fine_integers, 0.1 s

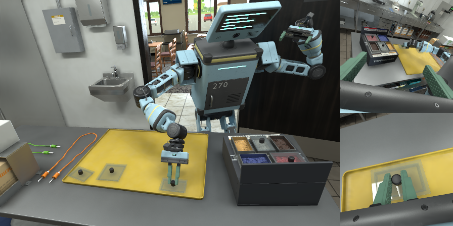R 615 -453 36, 62 -25 -74, -37 -93 0, 18. L 235 286 481, 61 -73 -30, -72 -67 19, 110. Base. Camera 1218 -518 653, -89 11 -44, 16 98 -7
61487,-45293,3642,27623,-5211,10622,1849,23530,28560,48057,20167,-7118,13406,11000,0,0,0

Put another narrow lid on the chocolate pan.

61429,-44803,7041,27671,-5095,10641,1152,23501,28577,48072,20164,-7118,13412,11000,-10,11,-1
